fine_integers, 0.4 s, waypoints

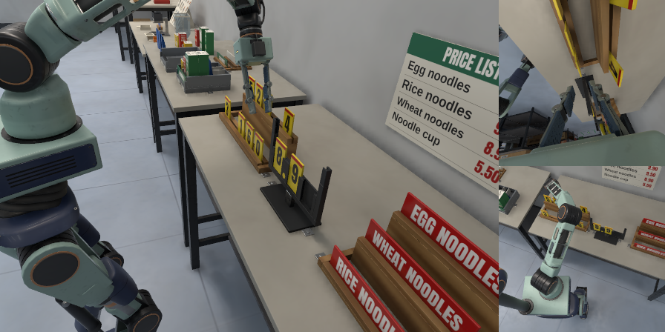R 545 -129 1006, -19 -46 -87, 93 -37 0, 36. Base. Camera -93 -750 1377, 59 60 -54, 74 -67 5
54505,-12893,100607,23044,15643,-6155,3558,0,0,0

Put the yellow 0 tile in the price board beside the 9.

54737,-12258,95545,21661,14741,-8060,3555,-14,15,0
